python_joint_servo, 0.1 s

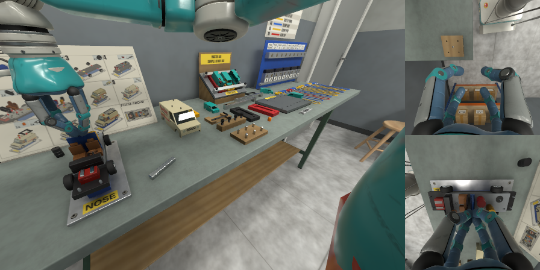R joints 79 19 -65 74 78 -94 119, 488 -20 118, 0 1 -100, 63 -78 -1, 1, tips 0 -7 124, 8 0 125, 0 7 125, -8 0 125. L joints 116 81 -105 127 -69 74 -80, 353 279 239, 0 0 -100, -78 -62 0, 44, tips 0 29 123, 29 0 123, 0 -28 123, -29 0 123. Torso joints 486. Base. Head -41 32. Camera 144 -58 251, 64 -55 -53, -65 -76 0
right.servo_j([1.386, 0.336, -1.131, 1.290, 1.366, -1.637, 2.075])
right.gripper.move(0.001)
right.move_thumb(0.000, -0.007, 0.124)
right.move_index(0.008, 0.000, 0.125)
right.move_middle(0.000, 0.007, 0.125)
right.move_ring(-0.008, 0.000, 0.125)
left.servo_j([2.033, 1.414, -1.841, 2.224, -1.197, 1.298, -1.400])
left.gripper.move(0.044)
left.move_thumb(0.000, 0.029, 0.123)
left.move_index(0.029, 0.000, 0.123)
left.move_middle(0.000, -0.028, 0.123)
left.move_ring(-0.029, 0.000, 0.123)
torso.move(0.486)
base.move(0.000, 0.000, 0.000)
head.move(-0.707, 0.557)

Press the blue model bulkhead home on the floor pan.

right.servo_j([1.375, 0.333, -1.136, 1.289, 1.357, -1.628, 2.074])
right.gripper.move(0.000)
right.move_thumb(0.000, -0.001, 0.121)
right.move_index(-0.001, 0.000, 0.121)
right.move_middle(0.000, -0.003, 0.120)
right.move_ring(0.002, 0.000, 0.120)
left.servo_j([2.032, 1.414, -1.841, 2.223, -1.197, 1.298, -1.401])
left.move_middle(0.000, -0.029, 0.124)
